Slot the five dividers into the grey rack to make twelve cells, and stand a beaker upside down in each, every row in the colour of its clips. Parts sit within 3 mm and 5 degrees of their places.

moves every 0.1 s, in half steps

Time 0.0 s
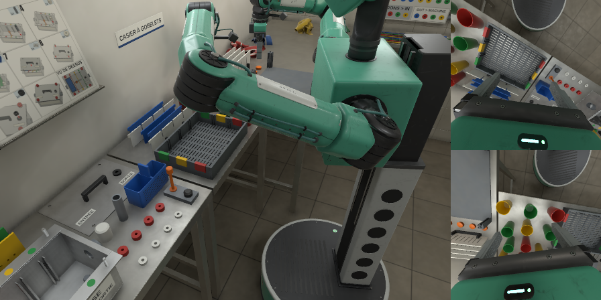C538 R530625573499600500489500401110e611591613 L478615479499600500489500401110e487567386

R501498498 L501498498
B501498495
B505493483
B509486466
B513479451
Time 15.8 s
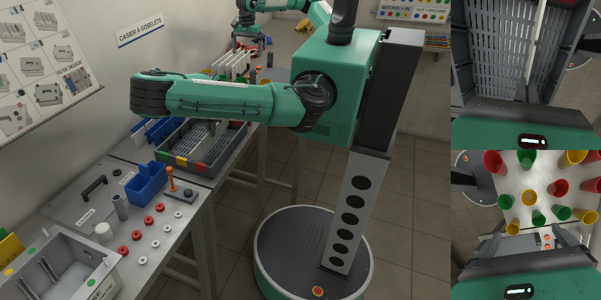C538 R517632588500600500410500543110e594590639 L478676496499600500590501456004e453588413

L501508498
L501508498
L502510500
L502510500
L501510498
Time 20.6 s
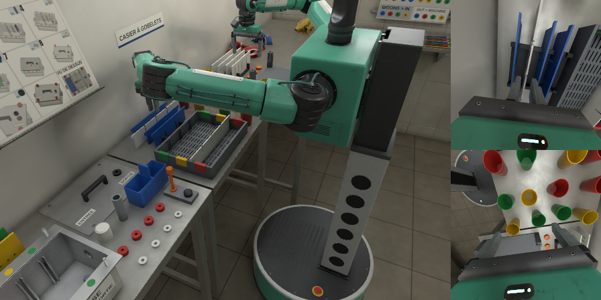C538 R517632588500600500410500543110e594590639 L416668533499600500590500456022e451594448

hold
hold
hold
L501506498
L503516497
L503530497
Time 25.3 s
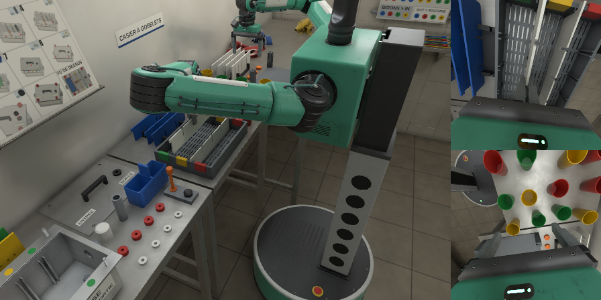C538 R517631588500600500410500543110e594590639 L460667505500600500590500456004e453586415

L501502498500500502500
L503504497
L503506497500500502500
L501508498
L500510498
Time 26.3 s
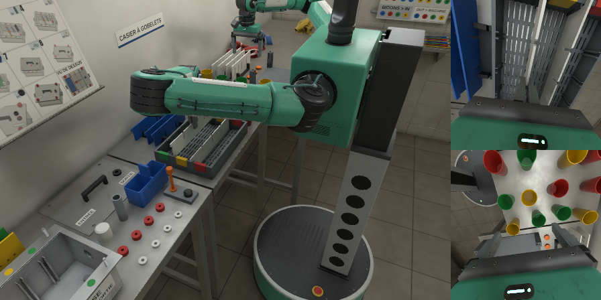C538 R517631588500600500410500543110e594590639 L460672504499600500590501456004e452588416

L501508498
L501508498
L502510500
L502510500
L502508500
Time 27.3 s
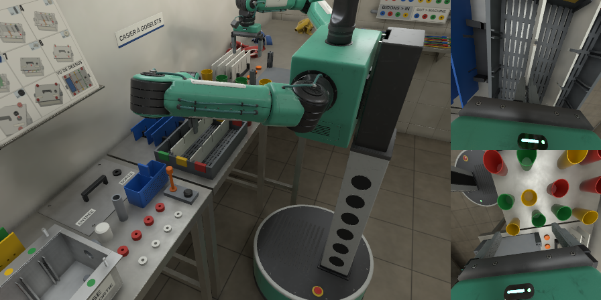C538 R517631588500600500410500543110e594590639 L460677504499600500590501456004e451590417

L502510500
L501508498
L501508498
L501510498
L502510500
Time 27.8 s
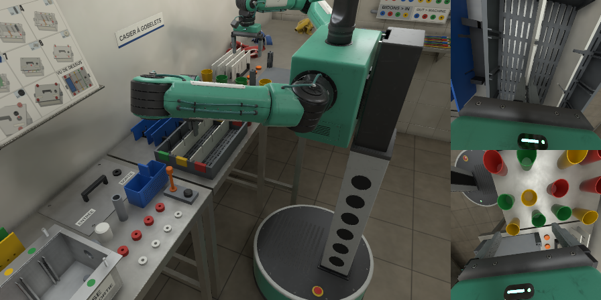C538 R517631588500600500410500543110e594590639 L460680504499600500590501456004e451592418

L502506500
L502504500
L501504498
hold
hold
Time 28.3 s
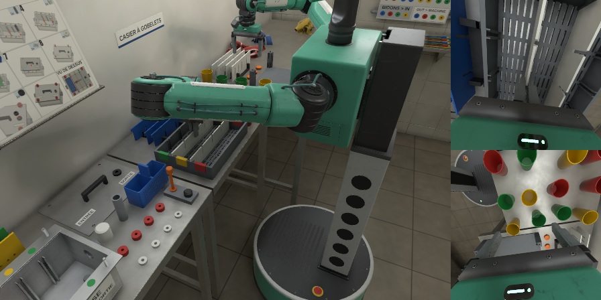C538 R517631588500600500410500543110e594590639 L460681505499600501590501456004e451593418

L500498500500500500500
hold
hold
L501498498
L501500498500500500518
hold
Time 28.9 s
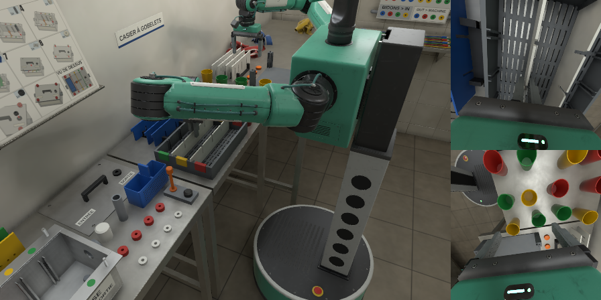C538 R517631588500600500410500543110e594590639 L460682505499600501590501456019e451593418

hold
hold
L502496500
L501488498
L501478498
L500452500
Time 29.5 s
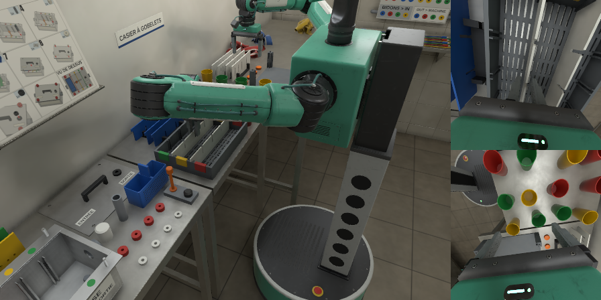C538 R517631588500600500410500543110e594590639 L460678505499600501590501456022e451592418

L495428505
L473436532
L448464561e496488557
L434488579e493500578
L428498582e493512586
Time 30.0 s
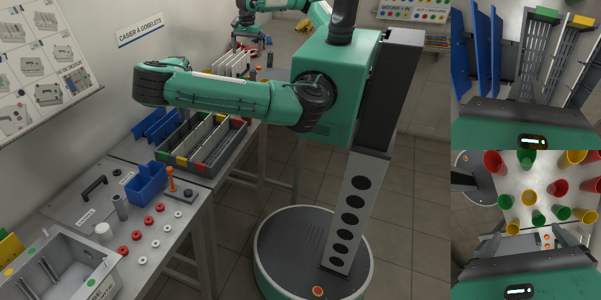C538 R517632588500600500410500543110e594590639 L448667518499600500590501456022e451587426

L433502577500500498500
L439500569
L455500551
L471500532
L485500514
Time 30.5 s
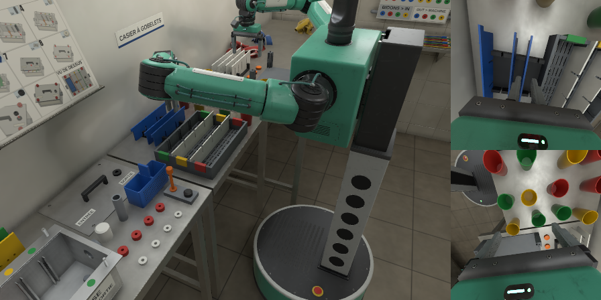C538 R517632588500600500410500543110e594590639 L435668533501600500590499457022e451591442

hold
hold
hold
hold
L500504494
L497514488500500502500
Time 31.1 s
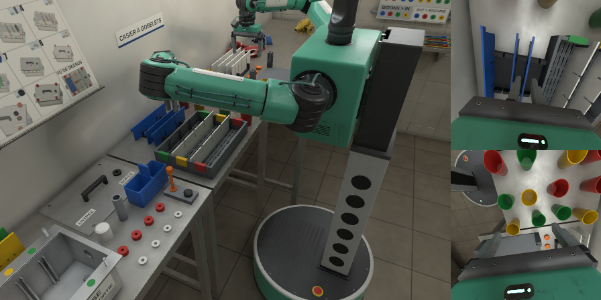C538 R517632588500600500410500543110e594590639 L435668533500600500590500456022e451592443

L496528483
L495540481
L497542486502500501500
L499538494
L500528498
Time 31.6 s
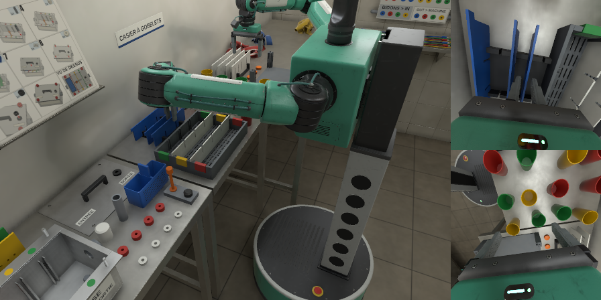C538 R517632588500600500410500543110e594590639 L434677530499600501590501456022e450596441

L502520500
L501510498
L501502498
hold
L501498498500500500478
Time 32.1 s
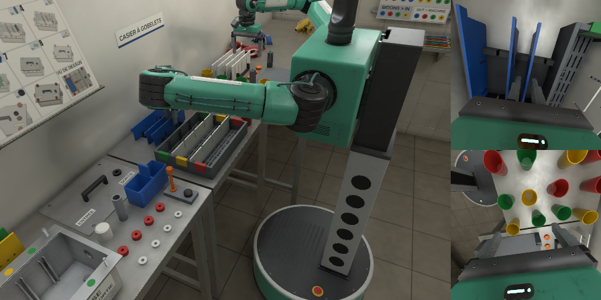C538 R517632588500600500410500543110e594590639 L434681530499600501590501456022e449598441

hold
hold
hold
L501496498
L501484498e501490506
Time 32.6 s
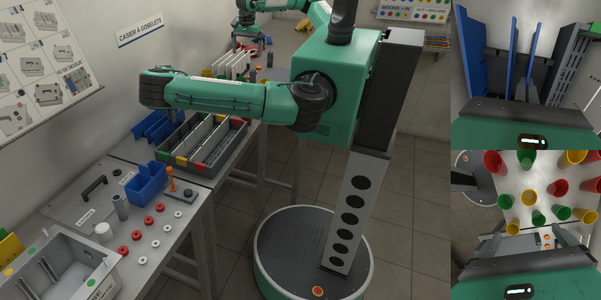C538 R517632588500600500410500543110e594590639 L434681529499600501590501456003e449598441

L501468498
L502440500500502500500
L505420497500504500500
L517420494500514500500
L530438488500526500500
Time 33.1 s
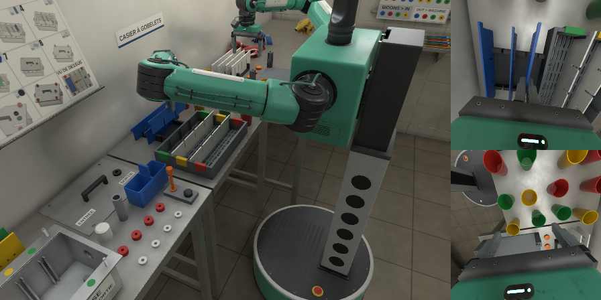C538 R517631588500600500410500543110e594590639 L436664529499600501586501450003e450590439

L538466486500534500500
L540486488500538500500
L542498485500538498500e500496494
L542498485500538498500
L542498485500538500500
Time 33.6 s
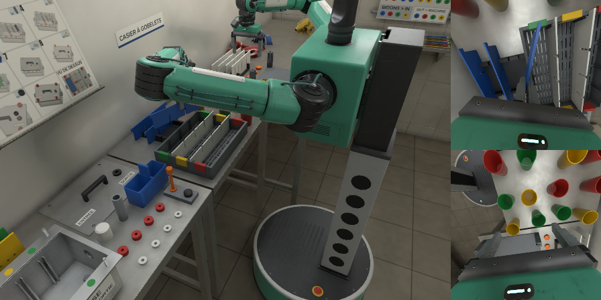C538 R517632588500600500410500543110e594590639 L445661526499600501567501425003e451587434

L544498487500538500500
L544498487500538500500
L542498487500538500500
L542498485500538500500
L542498485500538498500
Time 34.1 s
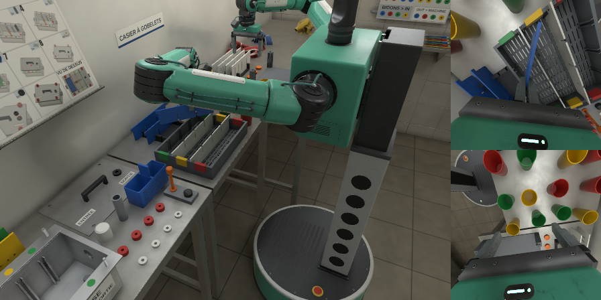C538 R517632588500600500410500543110e594590639 L457661523499600501536501407003e451587431

L542498485500540498500
L542498487500540500500e502494500
L542498487500538500500e502492500
L544498487500538500500
L542498485500538500500
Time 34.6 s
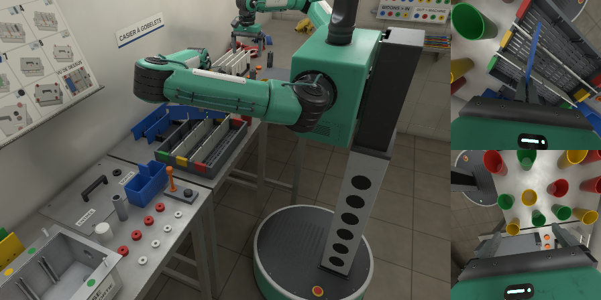C538 R517631588500600500410500543110e594590639 L468661520500600501500501400003e451586430

L542498485500538500500
L542498487500538498500
L542498487500538498500
L538500488500534500500
L532500488500530500500
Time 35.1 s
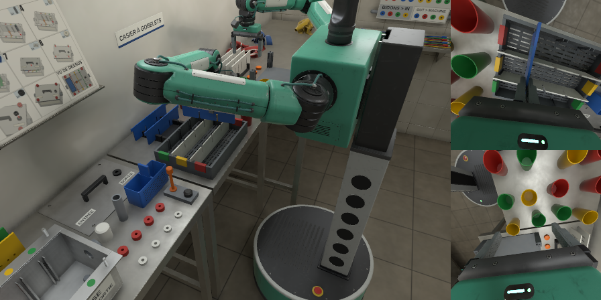C538 R517631588500600500410500543110e594590639 L479662517500600500464500407003e451587430

L522506490500520500500
L513510495500512500500
L507508496
hold
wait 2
L500500500
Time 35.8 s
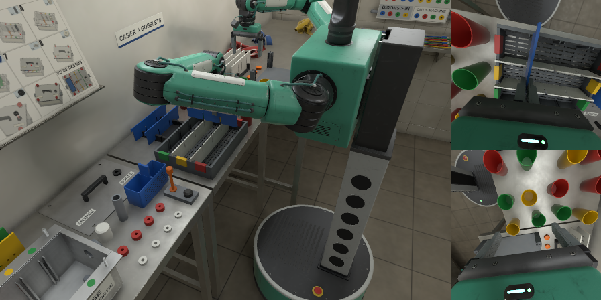C538 R517632588500600500410500543110e594590639 L482663516500600500456500410003e451588430

L500504500500500502500
L502506500
L502508500
L502510500
L501510498
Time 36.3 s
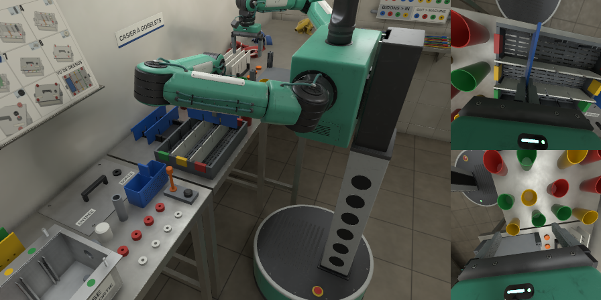C538 R517631588500600500410500543110e594590639 L482666516499600500456500410003e450589431

L501510498502500501500
L501510498
L501508498
L500508498e501498506
L500510500e500500506
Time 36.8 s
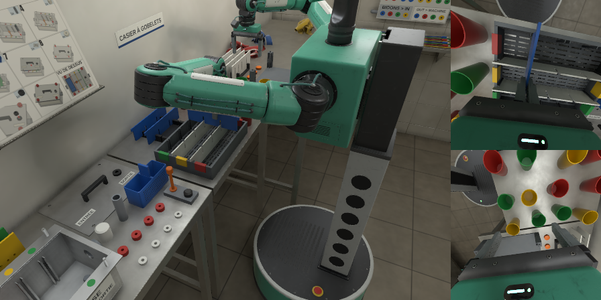C538 R517632588500600500410500543110e594590639 L482669516499600501456500410003e450590431

L502510500
L501510498
L501512496
L500512498
L500514498
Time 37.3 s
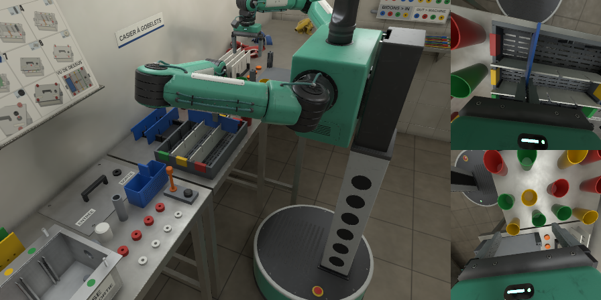C538 R517631588500600500410500543110e594590639 L482671516498600502456501410004e450591432

L498514499
L498514499
L498498499500500500500
hold
hold
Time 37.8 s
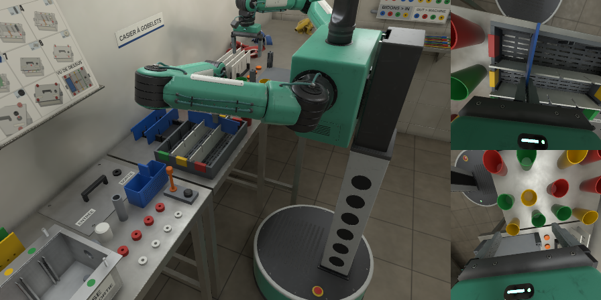C538 R517632588500600500410500543110e594590639 L482673516499600501456500410004e450592432

hold
hold
hold
L498496499500500500500
L500496498
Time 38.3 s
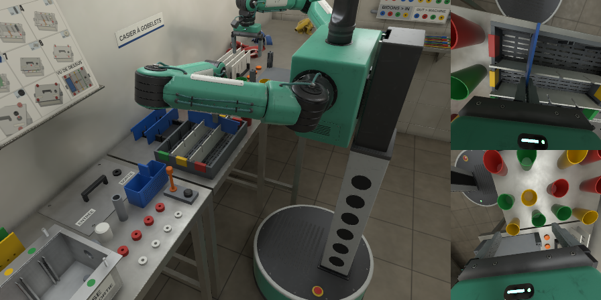C538 R517631588500600500410500543110e594590639 L482672516499600501456500410003e450592432

L500498498500500500500
L500498498499500496500
L500498500497500495500
L498498500496500493500
L500496498496500493500
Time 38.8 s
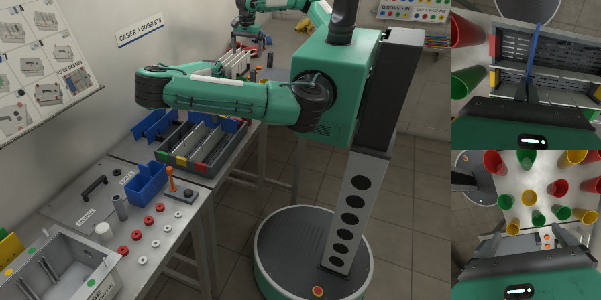C538 R517632588500600500410500543110e594590639 L482672516504600498456500410003e450593433

L500498498499500496500
hold
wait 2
L501498498
L503498497
L503500497
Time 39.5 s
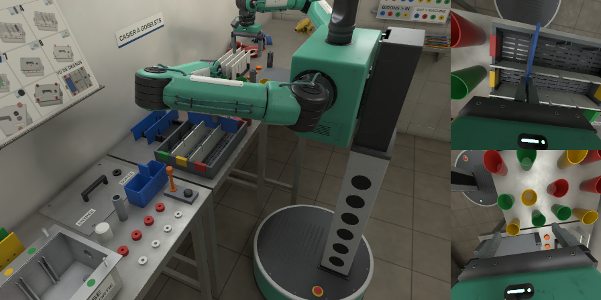C538 R517632588500600500410500543110e594590639 L482672516505600498456500410003e450594432

L501502498
L501506498
L501508498
L501510498
L501510498
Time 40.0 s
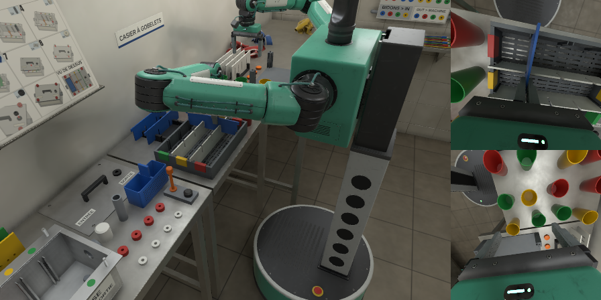C538 R517631588500600500410500543110e594590639 L482674516505600498456500410003e449595433

L501508498
L501508498
L501508498
L502510500
L500510500
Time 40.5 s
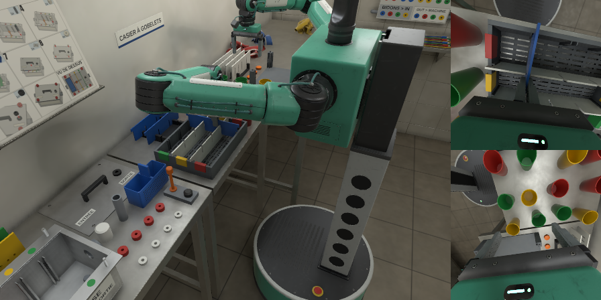C538 R517631588500600500410500543110e594590639 L482677516505600498456500410003e449596433

L500508498
L501508498
L501510498
L501510498
L501508498
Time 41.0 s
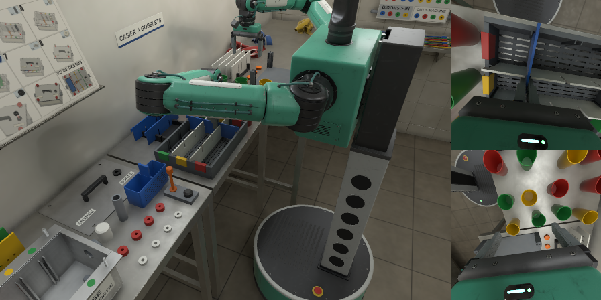C538 R517631588500600500410500543110e594590639 L482680516505600498456500410003e449598433

L501508498
L501508498
L502508500
L502506500
L501504498
hold
